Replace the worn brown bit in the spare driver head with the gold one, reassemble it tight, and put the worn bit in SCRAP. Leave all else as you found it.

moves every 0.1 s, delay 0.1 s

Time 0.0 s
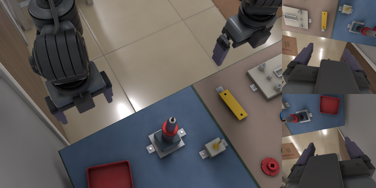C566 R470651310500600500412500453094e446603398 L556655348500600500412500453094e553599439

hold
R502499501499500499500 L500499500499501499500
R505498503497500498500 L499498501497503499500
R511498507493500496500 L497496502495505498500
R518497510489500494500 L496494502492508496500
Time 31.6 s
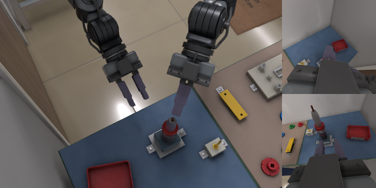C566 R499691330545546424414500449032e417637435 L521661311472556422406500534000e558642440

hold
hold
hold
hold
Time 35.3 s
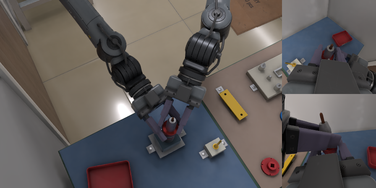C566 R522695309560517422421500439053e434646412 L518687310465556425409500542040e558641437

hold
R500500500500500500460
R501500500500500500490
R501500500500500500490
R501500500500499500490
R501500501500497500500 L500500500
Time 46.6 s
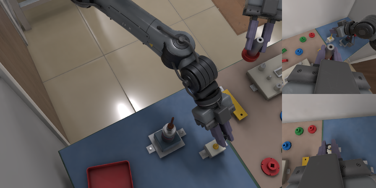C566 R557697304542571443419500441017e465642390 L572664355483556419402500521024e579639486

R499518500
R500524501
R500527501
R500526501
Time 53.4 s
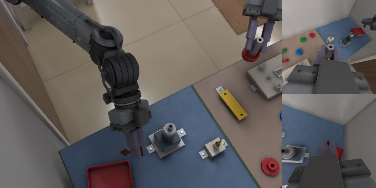C566 R498685291518564425437449441004e422642391 L572664355483556419402500520024e579640486

R484512486508492513500
R484512486508492512500
R483513487509492511500
R485514488509492511500
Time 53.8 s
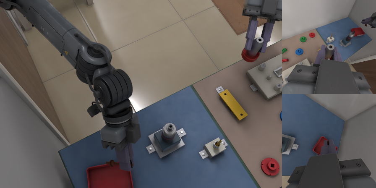C566 R490691284512575435454446429004e421640385 L572664355483556419402500520024e579640486

R486516489509491510500
R490521492509490510500
R494528497509489510500
R498532499509488509500
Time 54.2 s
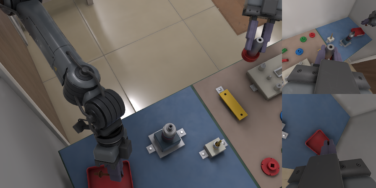C566 R484698280508585448473451417004e425640380 L572664355483556419402500520024e579640486

R499534501510488508500
R499533501508489507500
R500530501506491506500
R500526501505494504500
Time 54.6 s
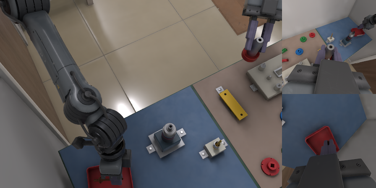C566 R483713280504592461495461408004e432638372 L572664355483556419402500520024e579640486

R500520500
R500514500
R500509501
R500504500
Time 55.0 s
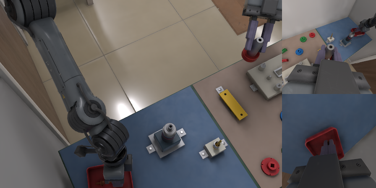C566 R484722280503594465501465406004e436636368 L572664355483556419402500520024e579640486

R500501499
hold
R500500500
hold
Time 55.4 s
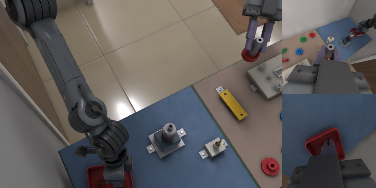C566 R484723280503594465501465406004e436636368 L572664355483556419402500520024e579640486

R500500500500500500514
hold
hold
hold
hold
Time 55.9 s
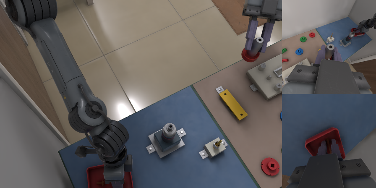C566 R484724280503594465501465406018e436636368 L572664355483556419402500520024e579640486

hold
R500497500
R500492500
R501484501
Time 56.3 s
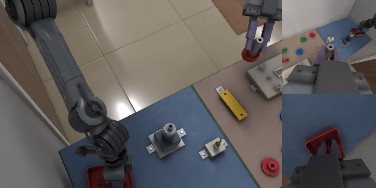C566 R484723280503594465501465406018e436636368 L572664355483556419402500520024e579640486

R503475501499502499500
R507468503498505497500
R513465506497508495500
R519465508496511493500
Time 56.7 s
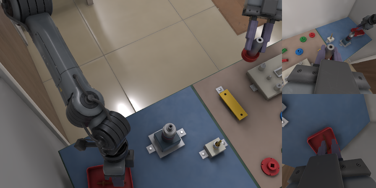C566 R486711281504593463495463407018e433638372 L572664355483556419402500520024e579640486

R522466508496513491500
R522466508496514490500
R523466509496513489500
R526470510496512489500
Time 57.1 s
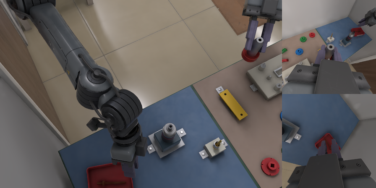C566 R495695285509589456472460413018e433640378 L572664355483556419402500520024e579640486

R530477511496512489500
R536484511496510489500
R540492512496508489500
R544497513496507489500
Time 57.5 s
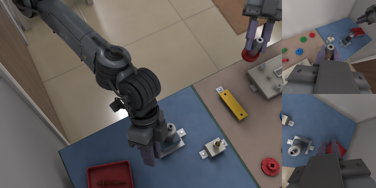C566 R509686290516584449451461422018e435642381 L572664355483556419402500520024e579640486

R545500514496507488500
R546500514497507488500e520501502
R546499513498506488500
R545500513498506487500
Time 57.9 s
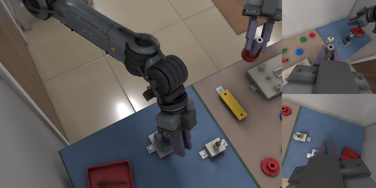C566 R529686296524578442437468430018e441642380 L572664355483556419402500520024e579639486

R542503513499507487500
R536509513501508487500
R531516511502509488500
R524522510503511489500
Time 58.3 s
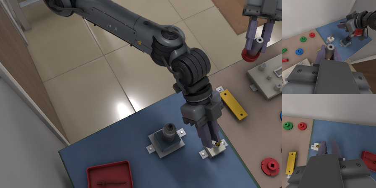C566 R547688301532572439424482438018e453642383 L572664355483556419402500520024e579639486

R520525508504511489500
R516527507504510490500
R511526504503507493500
R507523501502504496500
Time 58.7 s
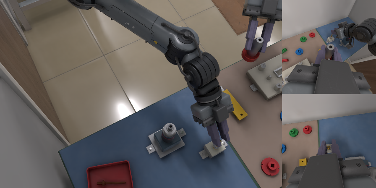C566 R555700305534571438413497450018e464642388 L572664355483556419402500520024e579639486

R503520499
R501516499
R501511499500500500500
R501505499
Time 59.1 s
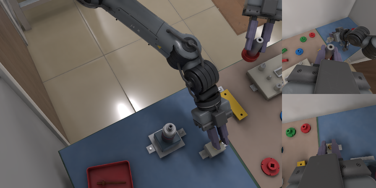C566 R556708304534571438412500452018e469640388 L572664355483556419402500520024e579639486

R500502499
hold
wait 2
R499500500500500500482
hold
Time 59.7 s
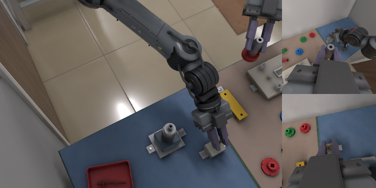C566 R557709304534571438412500452018e470640388 L572664355483556419402500520024e579639486

R500500500
hold
hold
hold
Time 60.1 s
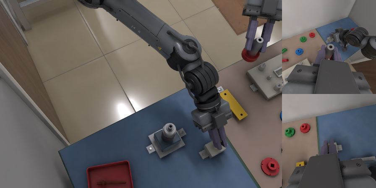C566 R557709304534571438412500452005e470640388 L572664355483556419402500520024e579639486

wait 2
R500498500
R500495500
R500488500
R500479500
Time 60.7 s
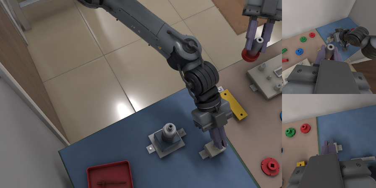C566 R557708304534571438412500452005e470640388 L572664355483556419402500520024e579639486

R499469500
R496461501
R491458502
R485459502
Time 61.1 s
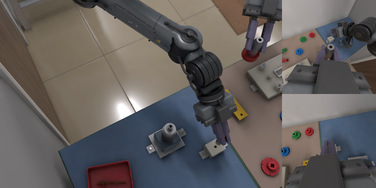C566 R556695304534571438412500452005e466641390 L572664355483556419402500520024e579639486

R479462503
R473466504e473505500
R467473505
R462481505
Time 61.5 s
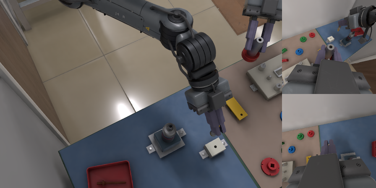C566 R547678306534571438412500452005e456644391 L572664355483556419402500520024e579639486

R460489506
R461494506
R466499505
R474504504
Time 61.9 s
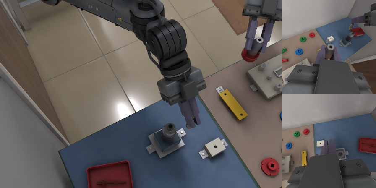C566 R530672309534571438412500452005e441645396 L572664355483556419402500520024e579639486

R483506502
R490505501
R495503500
hold
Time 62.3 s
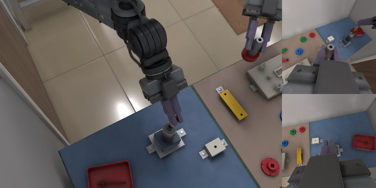C566 R521674310534571438412500452005e435646401 L572664355483556419402500520024e579639486

hold
R500500500
hold
R500501500
R500502500
R500504500
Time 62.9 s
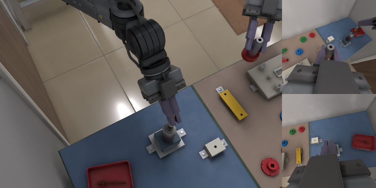C566 R521674310534571438412500452005e434646402 L572664355483556419402500520024e579639486

R500507501
R500509501
R500509500
R500508500
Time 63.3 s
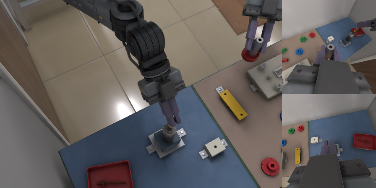C566 R521677310534570438412500452005e434646402 L572664355483556419402500520024e579639486

R500506500
R500503500
hold
hold
